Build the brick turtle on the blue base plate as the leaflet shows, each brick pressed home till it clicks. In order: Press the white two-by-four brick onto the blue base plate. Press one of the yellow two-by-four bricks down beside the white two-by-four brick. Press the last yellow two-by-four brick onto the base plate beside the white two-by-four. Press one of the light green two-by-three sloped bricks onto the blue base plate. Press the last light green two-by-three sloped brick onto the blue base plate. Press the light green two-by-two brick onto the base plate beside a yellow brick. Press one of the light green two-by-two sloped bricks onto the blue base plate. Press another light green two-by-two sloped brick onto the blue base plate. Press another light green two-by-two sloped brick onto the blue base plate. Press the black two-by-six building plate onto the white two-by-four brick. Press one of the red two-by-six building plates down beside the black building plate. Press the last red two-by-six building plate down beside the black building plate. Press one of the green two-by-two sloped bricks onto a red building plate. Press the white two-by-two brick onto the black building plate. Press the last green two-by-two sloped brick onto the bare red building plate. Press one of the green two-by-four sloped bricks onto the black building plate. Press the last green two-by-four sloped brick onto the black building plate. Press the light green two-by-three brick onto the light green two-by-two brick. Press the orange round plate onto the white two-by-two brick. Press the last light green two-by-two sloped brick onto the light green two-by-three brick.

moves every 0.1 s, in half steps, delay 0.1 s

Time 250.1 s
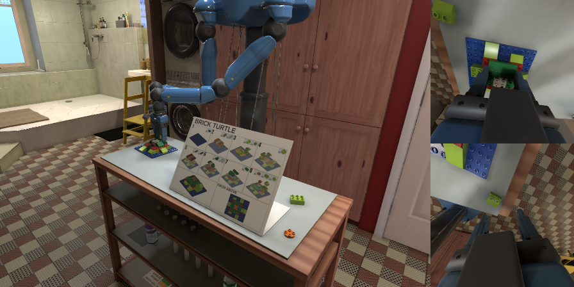C521 R417622626501600500402501518063e490579653 L427623580499600500570501428056e507556580

L509550500
L508548497
hold
hold
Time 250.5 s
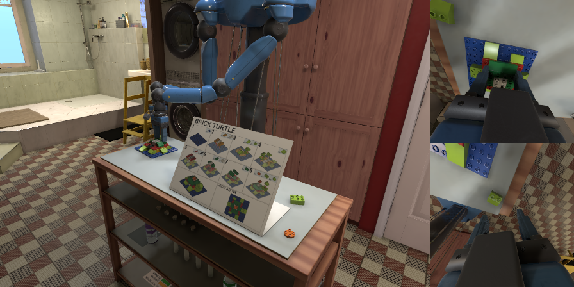C521 R418622626500600500402500518063e490579653 L427624580498600498570500428056e507556581

hold
L504524500
L502506501504500497510
L501502503
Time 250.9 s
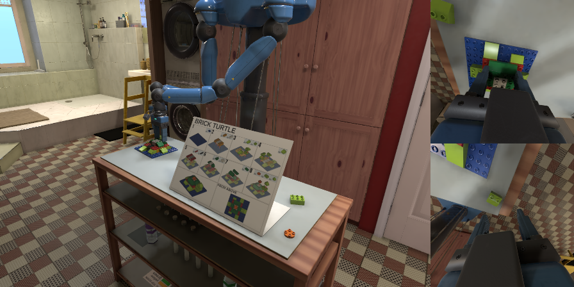C521 R417623626501600500402501518063e490579653 L427624580498600499570500428056e507556581

hold
L502500501
hold
L500502500
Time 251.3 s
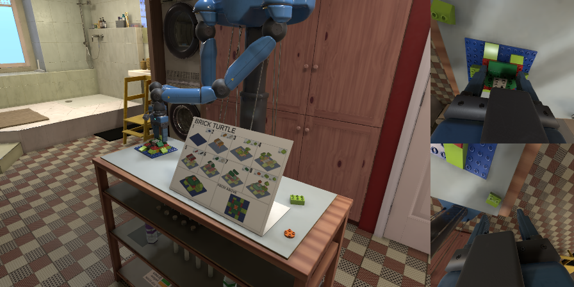C521 R417623626501600500402501518063e490580653 L428624581499600500570500428066e507556581

L500500500
R503496495 L501492498
R511490487 L504484496500496500500
R525488468 L520478483500482500500
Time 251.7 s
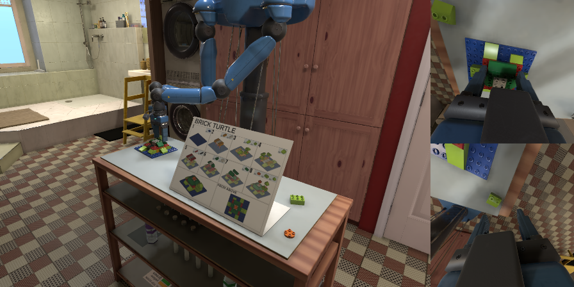C521 R417622626501600500402501518063e490579653 L428624580499600500570501428066e508557581

R540490446 L538476465500464500463
R555496420 L559486444500440500500
R569502402 L577496427500422500500
R572504395 L588502414503412499500
